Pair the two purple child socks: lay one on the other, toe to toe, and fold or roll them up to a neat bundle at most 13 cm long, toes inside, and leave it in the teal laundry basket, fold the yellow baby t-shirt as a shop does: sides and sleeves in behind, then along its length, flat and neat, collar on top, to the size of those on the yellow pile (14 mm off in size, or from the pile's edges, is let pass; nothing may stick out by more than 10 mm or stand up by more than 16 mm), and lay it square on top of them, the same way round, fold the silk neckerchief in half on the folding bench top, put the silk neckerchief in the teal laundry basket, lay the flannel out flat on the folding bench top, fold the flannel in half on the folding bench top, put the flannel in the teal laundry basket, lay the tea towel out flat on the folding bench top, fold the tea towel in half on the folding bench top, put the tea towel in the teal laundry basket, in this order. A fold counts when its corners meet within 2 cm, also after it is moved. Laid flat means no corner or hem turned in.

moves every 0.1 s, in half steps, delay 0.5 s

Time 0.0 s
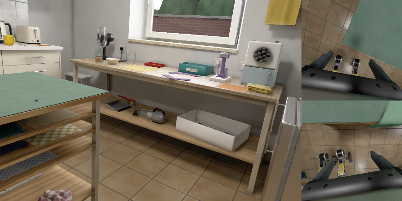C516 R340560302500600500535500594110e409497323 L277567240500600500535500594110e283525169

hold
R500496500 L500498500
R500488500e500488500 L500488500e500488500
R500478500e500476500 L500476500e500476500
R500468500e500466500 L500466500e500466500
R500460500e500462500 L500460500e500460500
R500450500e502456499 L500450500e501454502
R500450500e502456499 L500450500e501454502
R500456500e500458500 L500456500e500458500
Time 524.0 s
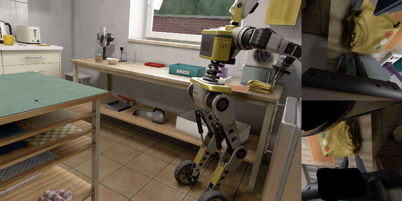C516 R721557639485593532586528458023e713508552 L734557666488592539414472542022e679495680

hold
hold
hold
hold
L497502500
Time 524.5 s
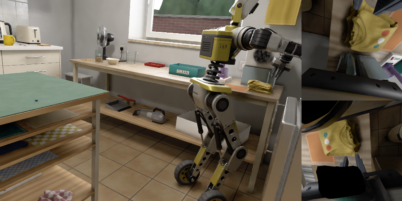C516 R721555639487594531587526458023e713507552 L734554666491592537413474542022e678494682

hold
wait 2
R500498500500500497500 L487500509498500494500
R500498500499500496500 L472500516494500487503
R498498501498500494500 L457500523493500482500
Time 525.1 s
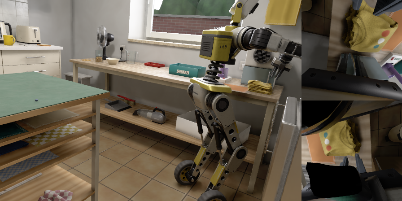C516 R721555639487594531587526458023e713507552 L734555666491592537413474542022e677494683

R498500501498500494500 L448502526492500481503
R500498500498500494500 L444502527489500481500
R498498501496500493503 L441504526490500482500
R497498500498500491500 L443506522492500488500
R497498500498500491500 L447506521495500491500
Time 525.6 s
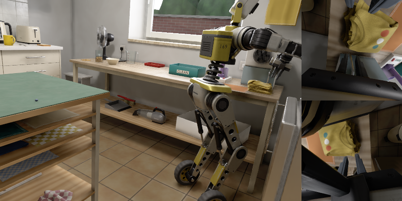C516 R721554639489595531588524458023e713506552 L730555669497594534412481543025e672494693

R498498501495500491500 L450512516
R497498503495500491500 L454520513
R496500501498500491500 L461526510
R497500500498500491500 L470530505
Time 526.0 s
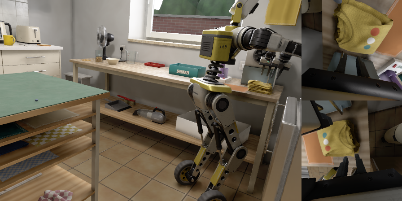C516 R721554639494596529589518458026e713505552 L717555674510595528410497543027e658494709

R497498503496500493500 L481534503
R495498504496500493503 L494534502e497506503
R497500503496500493500 L498534501
R496500501498500494500 L502532499
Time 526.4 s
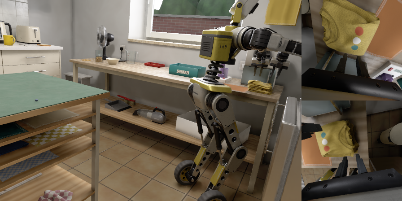C516 R720554640500597526590511457026e713504553 L707559678513596527410500543027e650496715

R494498502498500494500 L500528500
R494500502 L500520500
R494500502499500498500
R495500504499500498500
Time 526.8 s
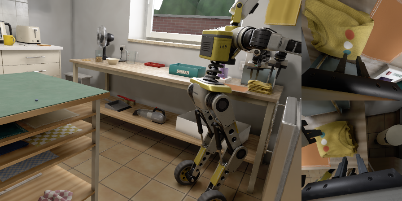C516 R719553640506597524590505457029e713502555 L704566679513596527410500543027e649498716

R492500506 L498492501
R489500509 L498480501
R483502511 L497464500
R479502515 L496454501
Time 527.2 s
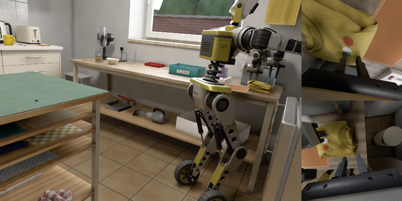C516 R718553640510597522590501457029e713502556 L704571678513596527410500543027e650500715

R473502518497500500500 L493452501
R471502519 L491458502
R473502520498500501500 L484466506499498498500
R474504519497500503500 L471474509497496500500
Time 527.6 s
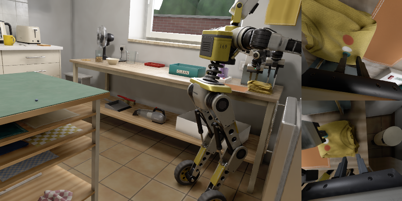C516 R716553642510597522590500457029e713502558 L703567678513596527410500543027e649498716

R473504520 L453476516494494500500
R476504521498500501500 L443478522493494498503
R480504520497500503500 L434480527493492498500
R483504523494500502500 L431484527493490498500
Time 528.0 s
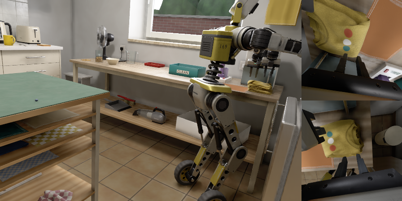C516 R711554646510597521590499457029e712502563 L702558679513596526410500543027e646495718

R485504529493500504500 L435488526493488498500
R486506533491500505500 L443494525492488499500
R487508534490500503500e477492551 L451498523493486501500
R490508535488500505500 L456502522493484501500
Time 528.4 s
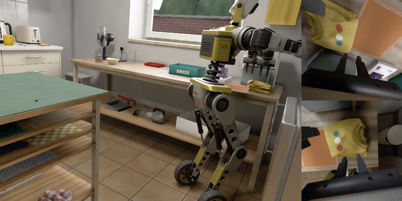C516 R705555650509598519590500457029e710502569 L691553683513596523408503539030e633493724

R494506536488500505500 L458502522493480501500
R494506536490500506500 L460504521491478502500
R495506531491500505500 L466504518491478502500
R496506527493500504500 L470504517493480501500
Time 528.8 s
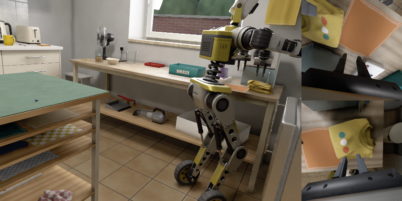C516 R702556657506599513590500457029e706502579 L678551688513597519405506531030e616493727

R497504518494500502500 L478504511494484500500
R498502513496500501500 L485502507496490501500
L493500504498496501500
hold
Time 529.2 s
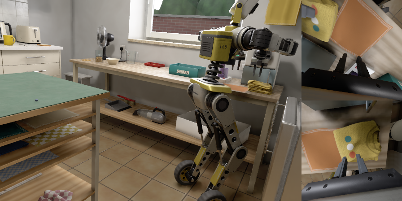C516 R700557664502600504590500457029e699502591 L669552693509598515402507516030e605494727

hold
hold
R502500499 L503502500
B500500502
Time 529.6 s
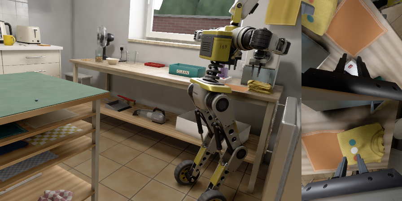C516 R700558668500600500590500457029e695501596 L665552695508599511400507506030e599494727

R502500499 L502500499 B500500504
R502500499500502500500 L502500499 B500500505
R502500496 L506500498500502500500 B500500506
R505500493500502500500 L507500496 B500500507
R506502492500502500500 L507500496500502500500 B500500509
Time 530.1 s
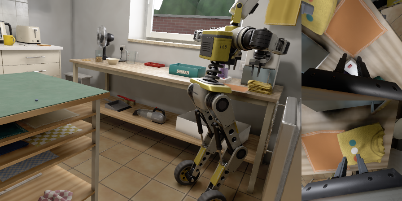C516 R700558668500600500590500457029e695501596 L665552695508599512400507506030e599494727

R508502491500504500500 L509500495500502500500 B500500510
R508500491 L512500495500504500500 B500500511
R509500489500504500500 L515500493500504500500 B500500512
R512500487500504500500 L515500493500504500500 B500500514
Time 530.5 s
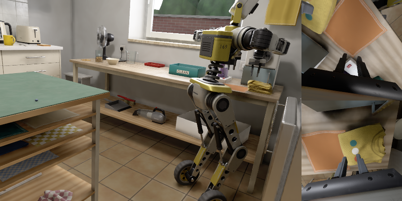C516 R699558669500600500591500458029e696501596 L664552696508599512400507505030e598494727

R514500486500504500500 L516500491500504500500 B500500515
R513500484500506500500 L518500490500506500500 B500500516
R514500483500506500500 L519500489500506500500e525494505 B500500517
R516500481500506500500 L522500489500506500500e529494504 B500500518
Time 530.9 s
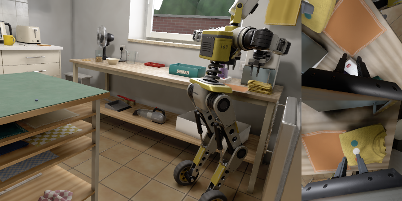C516 R699558669500600500591500458029e698502597 L663552696507599512400507504030e597494727

R517500480500506500500 L524500488500506500500e529496504 B500500518
R517502477500506500500 L524500488500508500500e531500503 B500500519
R519500479500508500500 L525498486500508500500e530498501 B500500521
R519500479498508501500 L527500488500508500500e531498503 B500500522
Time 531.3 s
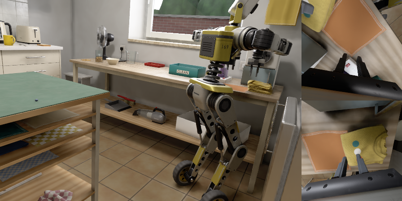C516 R698558670500600500591500459029e701502598 L662552697507599512400507503030e596494727

R519500476498508501500 L528500487500508500500e531498503 B500500522
R522500473500508500500 L530500485500508500500 B500500522
R522500473500508500500 L531500484500508500500 B500500523
R523500475500510500500 L531500484500508500500 B500500524
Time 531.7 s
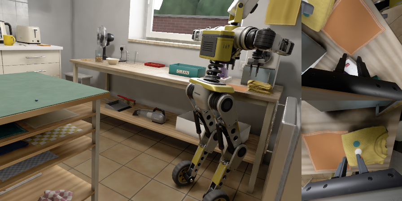C516 R698558670500600500592500460029e704502599 L662552697507599512400507502030e595493726

R523500475500510500500 L531500484499510498500 B500500524
R524500472500510500500 L531500484499510498500 B500500524
R525500471500508500500 L533500483500510500500 B500500525
R525498471500508500500 L534500484500510500500 B500500525
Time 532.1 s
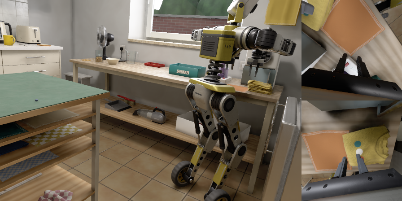C516 R697558671500600500592500460029e708502600 L661552697507599512400507502030e594493725

R525500471500510500500e522494471 L534500484500510500500e539494496 B500500525
R525500471500510500500 L535500483502508499500e538490499 B500500525
R525500471500510500500 L535500483502508499500e540494498 B500500525
R525500471500510500500 L535500483500510500500e540500498 B500500525
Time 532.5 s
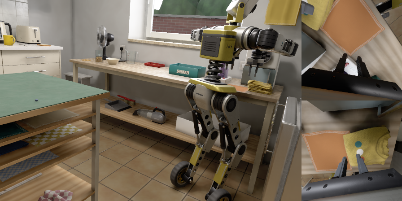C516 R697558671500600500592500460029e713503601 L661552698507599512400507501030e593493724

R525500471500510500500 L534498482500510500500 B500500525
R525500471498510501500 L533500483500510500500 B500500524
R525500471498510501500 L534502484500510500500 B500500524
R525500471500510500500 L534500484500510500500 B500500524
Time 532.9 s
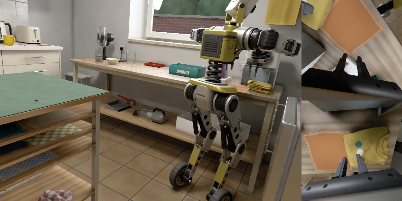C516 R697558672500600501592500461029e717502602 L661552698507599512400507501030e592492722

R524500472500510500500 L533500483500510500500 B500500523
R524500472500508500500 L533500483500510500500 B500500522
R524500472500508500500 L534500484499510498500 B500500522
R525500474500510500500 L532500486499508498500 B500500522
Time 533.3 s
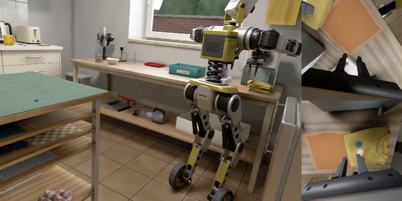C516 R697558672500600500592500461029e721502604 L660552698507599512400507501030e591492720

R523500475500510500500 L530500485500508500500 B500500521
R521500475500508500500 L530500485500508500500 B500500519
R521500475499508498500 L530500485500508500500 B500500518
R520500478499508498500 L527500485500508500500 B500500518
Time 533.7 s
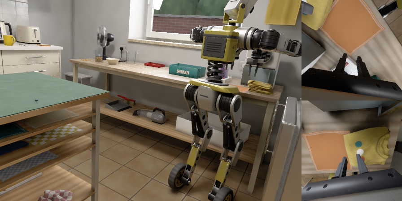C516 R697558671500600500592500461029e725503604 L661552698507599512400507501030e590493718

R519500479500506500500 L525500486500508500500 B500500517
R519500479500506500500 L524500488500508500500 B500500516
R517500480500508500500e512494480 L524500488500506500500 B500500515
R516500481498506501500e512494480 L522500489500506500500 B500500514
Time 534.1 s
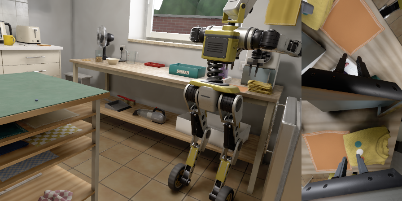C516 R697558671500600501592500460029e727503605 L661552698507599512400507501030e590493716

R516500481498506501500e512496480 L521500490500506500500e520494499 B500500512
R514500483500506500500 L519498492502506499500 B500500511
R514500486 L519498492502504499500 B500500510
R511500488500504500500 L516500491500504500500 B500500509
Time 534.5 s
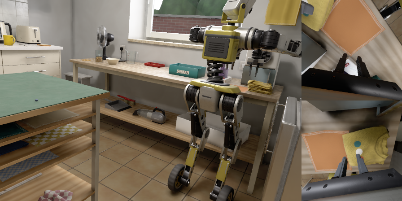C516 R698558671500600500592500460029e730503606 L662552697507599512400507502030e589493713

R511500488500504500500 L513500494500504500500 B500500507
R509500489500504500500 L512500495500504500500 B500500506
R508500491500504500500 L512500495500504500500 B500500505
R506500492 L509500495 B500500503
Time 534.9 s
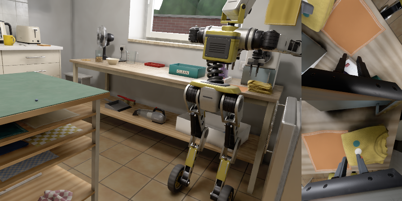C516 R698558670500600500591500459029e732502606 L662552697507599512400507503030e590493712

R505500493500502500500 L507500496 B500500502
R503500495 L506500498500502500500
R503500497 L503500497
R503500497 L503500497
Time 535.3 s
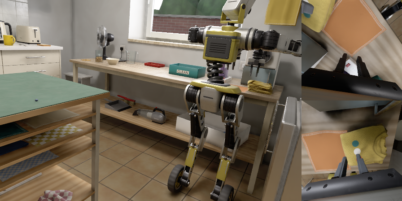C516 R699558670500600500591500458029e733502606 L663552697507599512400507504030e590493711

hold
hold
L500500500
hold
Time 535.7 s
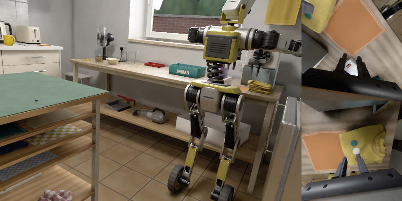C516 R699558669500600500591500458029e733502605 L664552696507599512400507505030e591493710

hold
R500518503
R500536506e495508504
R500548506
R501548507
R500542506
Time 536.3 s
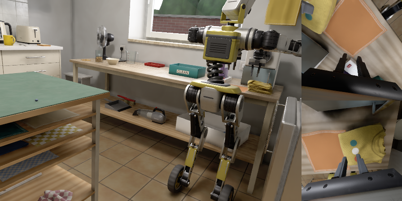C516 R700558668500600500591500458029e733502604 L664552696507599512400507505030e592493710

R500528506
R500516503500502500500
hold
R500500500500500500500
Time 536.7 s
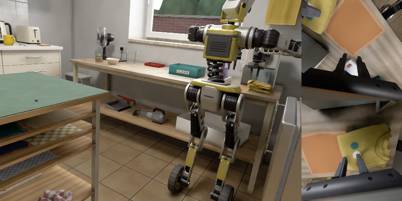C516 R700568670500600500591500458029e732505606 L664552696507599512400507505030e592492710

hold
hold
hold
R502482499
